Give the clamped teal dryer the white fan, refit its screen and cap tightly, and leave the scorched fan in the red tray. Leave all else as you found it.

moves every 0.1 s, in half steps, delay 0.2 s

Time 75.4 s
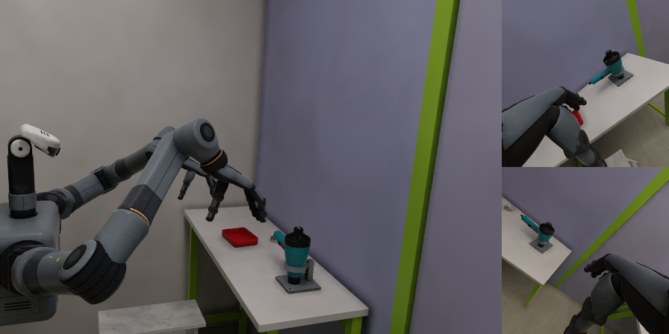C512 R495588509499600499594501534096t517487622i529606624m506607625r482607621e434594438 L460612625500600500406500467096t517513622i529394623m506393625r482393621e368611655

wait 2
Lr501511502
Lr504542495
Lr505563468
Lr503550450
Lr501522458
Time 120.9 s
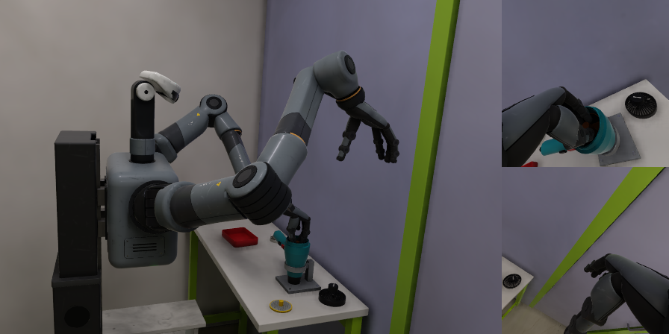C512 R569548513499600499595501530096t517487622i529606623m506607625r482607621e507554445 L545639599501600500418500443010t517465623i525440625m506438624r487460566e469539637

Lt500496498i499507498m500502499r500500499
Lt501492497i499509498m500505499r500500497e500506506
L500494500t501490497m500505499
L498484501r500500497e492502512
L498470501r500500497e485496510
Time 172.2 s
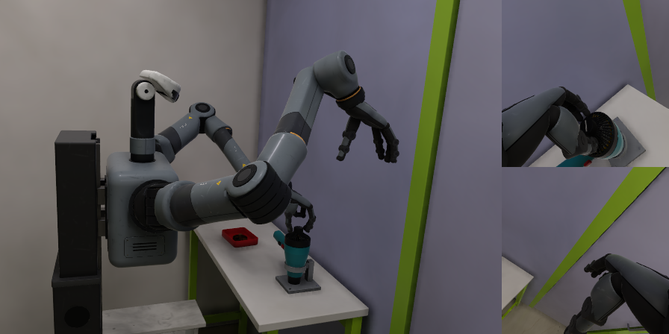C512 R569548514499600499595501530096t517487622i529606623m506607625r482607621e506554445 L545627600500600499404500472041t517482623i526425625m506424624r487460567e458547652

L499500498500392500500
L499498498501394502500
L499500498499394503500e559512432
L499500498499394503500t500499500i500501500m500501500
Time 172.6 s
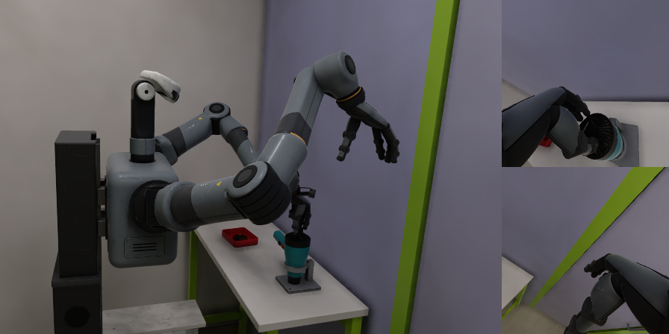C512 R570548513499600499595501530096t517487622i529606623m506607625r482607621e507554445 L546627601501600500461500408041t517482623i526425625m506424624r487460567e472545639

L499500498499412503500t500498500e538508442
L497500499499436503500t501489499i500505499m500505499r500500498e522490446
L497498499500462500500t500497500i500503500m500503500r500501500e510484460
L499498498500482500500t500494500i499507500m500507500r500500501e503486475
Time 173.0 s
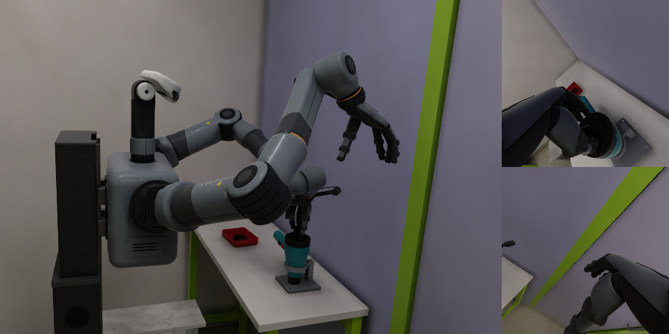C512 R570548513499600499595501530096t517487622i529606623m506607625r482607621e506554445 L546627601500600500525500403040t517482623i526425625m506425624r487460567e483548626

Lt499492501i499510501m500511501r500500501
Lt500497500i500502500m500501500
L500502500500500500500t502484495i500507498m500506497r500500498
L500502500t504469488i499513495m500512494r500500497
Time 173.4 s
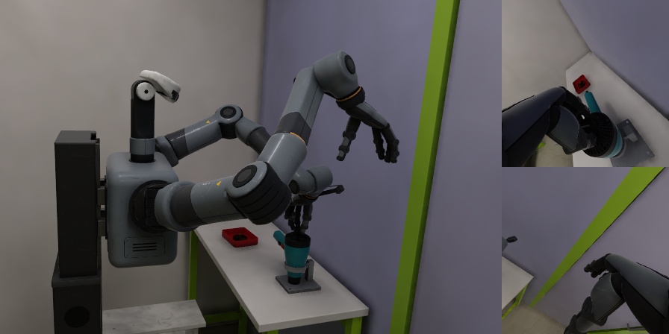C512 R569548513499600499595501530096t517487622i529606623m506607625r482607621e507554445 L546627601500600500542500409025t517475624i525433625m506433625r487460567e484545620

Lt503474490i499512496m500511495r500500497
L499500503500514500500t503474491i499514496m500513495r500500497
L499500503500534500500r500500497
L501500502500562500500t503473491i499515496r500500497
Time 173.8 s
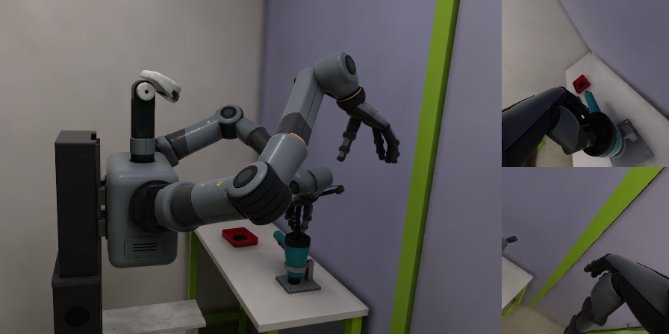C512 R570548513499600499595501530096t517487622i529606623m506607625r482607621e506554445 L546627600500600500541500409023t517472623i525433624m506433624r487460564e484545620

L501500502500586500500t504469488i499516495m500515494r500500497e463472538
L501500502499600498500t504466485i499518494m500517493r500500497
L501500502500606500500t505463484i498519494m500518493
L503500501502606499500r500499498e440488566
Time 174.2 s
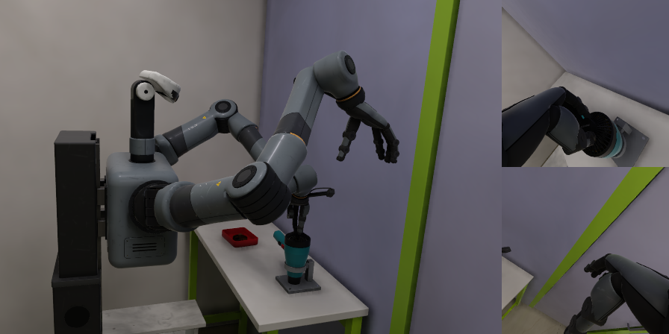C512 R569548513499600500595501530096t517487622i529606623m506607625r482607621e506554445 L546627600500600500491500400023t517472623i525433624m506433624r487460560e480541625

L503500501502604499500
L501502502500604500500r500499499e433506571
L501502504500606500500
L501502504500606500500r500499499e436518557
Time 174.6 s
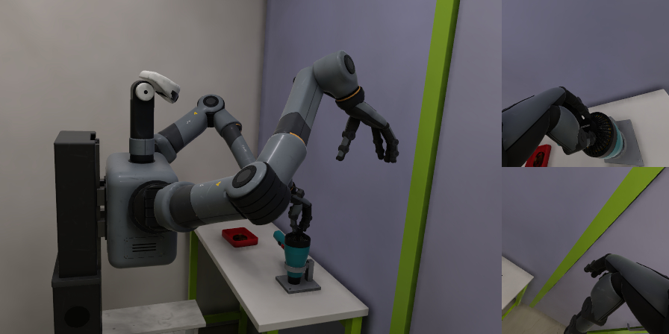C512 R569548513499600499595501530096t517487622i529606623m506607625r482607621e507555445 L545627600500600500423500436022t517473623i525434625m506434624r487459557e467539639

L501502504500604500500
L501502504500590500500e464500518
L501504504500568500500e485482495
L503504501500554500500
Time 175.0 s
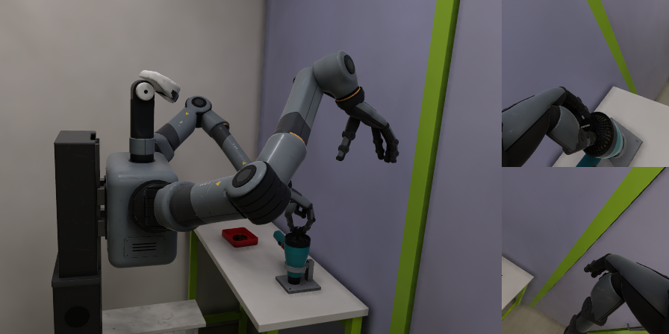C512 R569548513499600499595501530096t517487622i529606623m506607625r482607621e507554445 L545627600499600500400499507022t517473623i525434625m506434624r487458557e454542651

L503502503500550500500
L503504503500552500500e504518511
L503504501500554500500e504556533
L501504504499556503500e507576540
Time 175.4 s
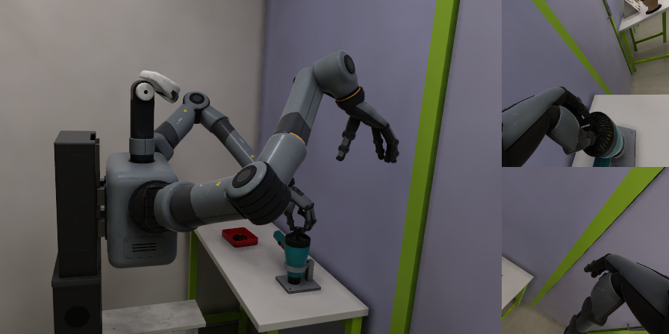C512 R569548513499600499595501530096t517487622i529606623m506607625r482607621e507554445 L545627600500600500412500547022t517473623i525434625m506434624r487458556e453538649

L501504504499556503500e513580534
L501504504501568502500e524584523
L501504504500586500500
L501506504498596501500
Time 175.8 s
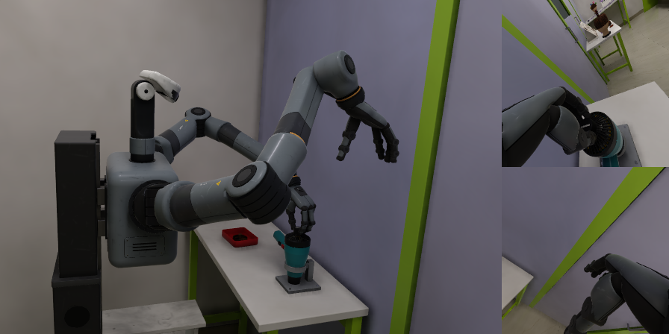C512 R569548513499600499595501530096t517487622i529606623m506607625r482607621e506554445 L545627600500600500439500579022t518472623i525434625m506434624r487458556e454552656

L501506502499602503500
L501506502501606502500e579538450
L501506502501606502500
L501504502501590502500
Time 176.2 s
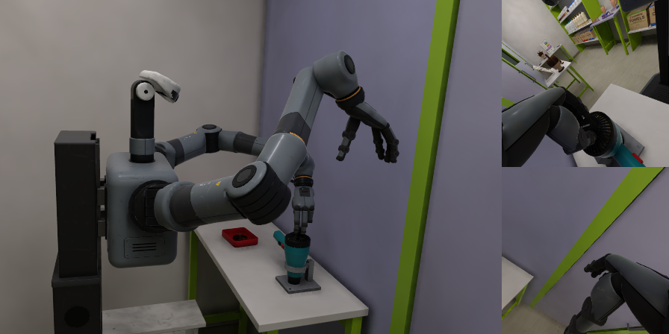C512 R569548513499600499595501530096t517487622i529606623m506607625r482607621e506554445 L545627601501600500506500600022t518472623i525433625m506434624r487458556e465566654

L499506503499566503500e548516453
L496504501501542502500
L496504501t500464484i498520493m500516493r500499500
hold
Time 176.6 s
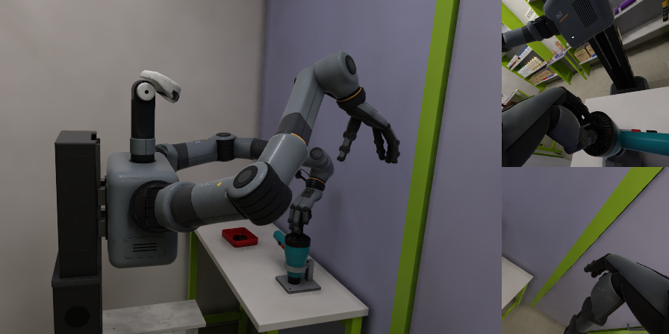C512 R570548513499600499595501530096t517487622i529606623m506607625r482607621e507554445 L546627601500600499560500580022t520472623i525433625m506434624r487458556e479571643

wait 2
Lt499466485i499519493m500515493
Lt498482494i499509497m500507497
L495502504t500501500i500500501m500500501
Li500499500m500499500
Lt500501500i500499500m500499500
Lt500501500i500498500m500498500
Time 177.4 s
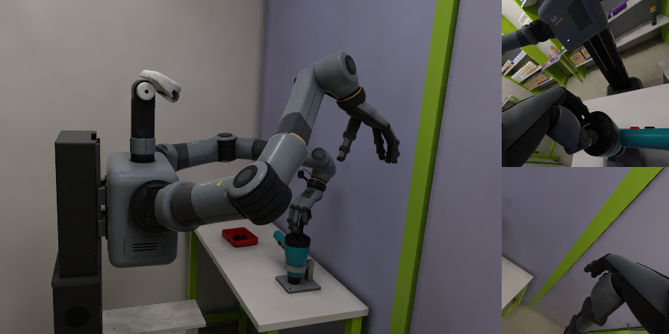C512 R570548513499600499595501530096t517487622i529606623m506607625r482607621e506554445 L546627601500600500563500578024t521474623i525432625m506433625r486457556e480571641

L498498501t500503500i500497500m500497500
L498488501t498510500i501492500m500491500r500502504
L498474501t497509500m500489499r500501505
L497462499t497506500m500493499r500501505
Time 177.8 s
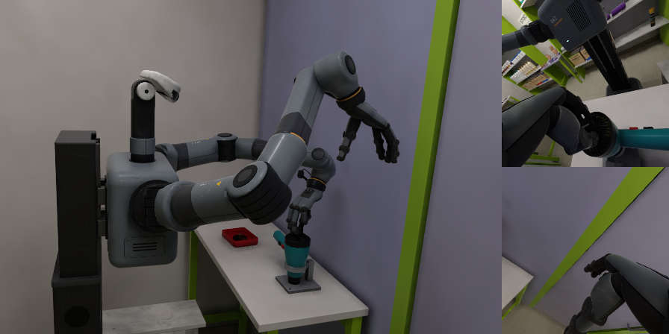C512 R570548513499600499595501530096t517487622i529606623m506607625r482607621e506554445 L545627601500600500563500577030t521476623i526429625m506430625r486457557e480571641

L497450497t498502500m500499500r500501505
L492438497r500501505e494470500
L483432496t499500500r500501504e489464504
L466436490t499500500e476464516
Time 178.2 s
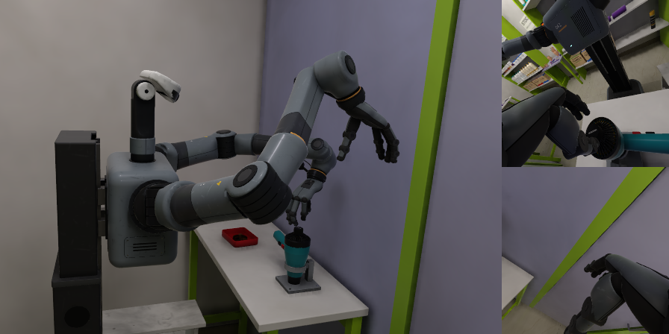C512 R570548513499600499595501530096t517487622i529606623m506607625r482607621e507554445 L545618601500600500563500577045t518484623i526423625m506422624r487459564e480568641

L450444483
L439460481
L438476479
L443488481
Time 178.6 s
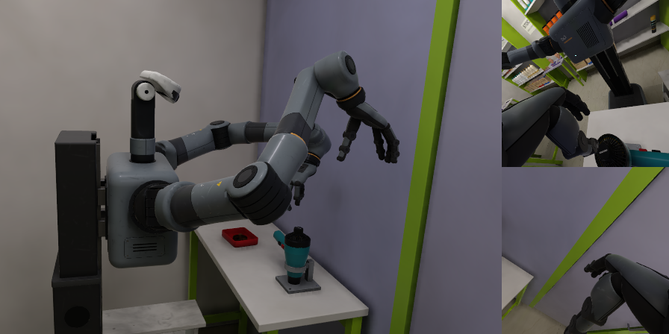C512 R570548513499600499595501530096t517487622i529606623m506607625r482607621e507554445 L537605598500600500563499577045t517484623i526423625m506423625r487460567e475560645

L451496485
L458498486e474490516
L468498489e477492513
L483498494e490496506
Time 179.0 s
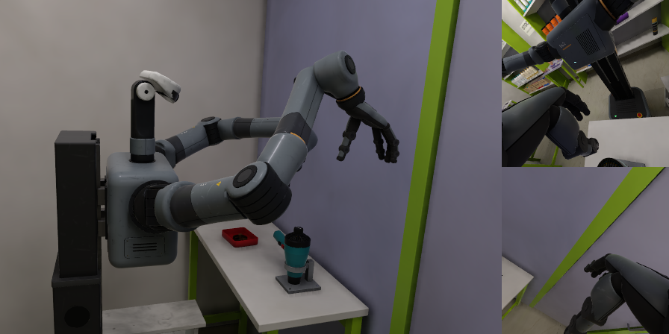C512 R570548513499600499595501530096t517487622i529606623m506607625r482607621e507554445 L525603594500600500563500577045t517484623i526423625m506423625r487460567e467558651

Le496498501
hold
hold
hold
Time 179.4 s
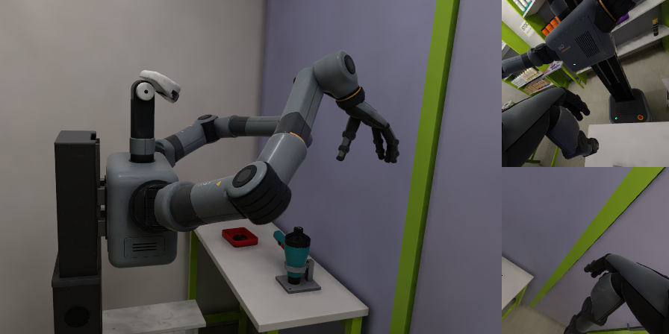C512 R569548513499600499595501530096t517487622i529606623m506607625r482607621e507554445 L521602593500600500563500577045t517484623i526423625m506423625r487460567e464557652

hold
hold
hold
hold
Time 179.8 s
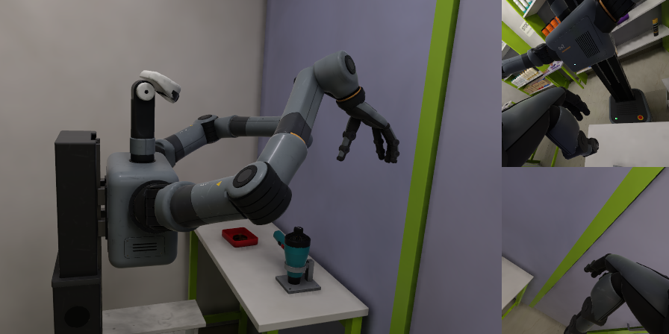C512 R570548513499600499595501530096t517487622i529606623m506607625r482607621e507554445 L522602593500600500563500577045t517484623i526423625m506423625r487460567e464557652

hold
hold
hold
hold
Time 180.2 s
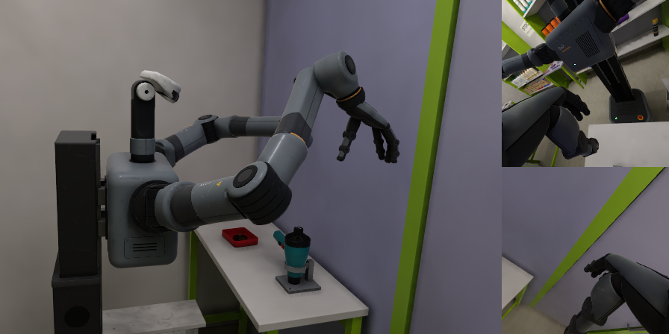C512 R570548513499600499595501530096t517487622i529606623m506607625r482607621e507554445 L522602593500600500563500577045t517484623i526423625m506423625r487460567e464557652

done
